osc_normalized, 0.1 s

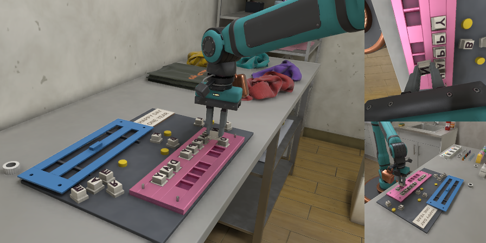R 557 -133 72, 1 0 -100, 94 33 1, 22. Camera 116 527 437, 59 -70 -40, -75 -66 4

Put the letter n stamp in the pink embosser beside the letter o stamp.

[-0.003, 0.002, -0.006, 0.000, 0.000, -0.010, 1.00]
